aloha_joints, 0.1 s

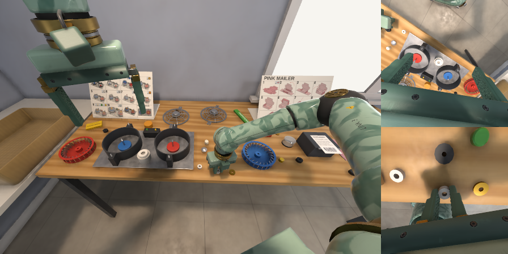R joints 93 50 -122 110 92 -68 91, 406 -254 824, 0 0 -100, -11 -99 0, 20. L joints 140 18 -106 95 164 -105 103, 409 48 1218, 0 0 -100, 0 100 0, 110. Torso joints 341. Base. Camera 144 -28 1383, 70 -25 -67, -34 -94 0
[2.444, 0.316, -1.849, 1.665, 2.860, -1.835, 1.803, 1.00, 1.624, 0.867, -2.133, 1.928, 1.611, -1.194, 1.594, 0.18, 0.341, 0.000, 0.000, 0.000]

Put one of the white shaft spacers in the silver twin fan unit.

[2.440, 0.318, -1.850, 1.668, 2.855, -1.831, 1.802, 1.00, 1.737, 0.887, -2.141, 2.007, 1.709, -1.265, 1.613, 0.00, 0.342, 0.000, 0.000, 0.000]
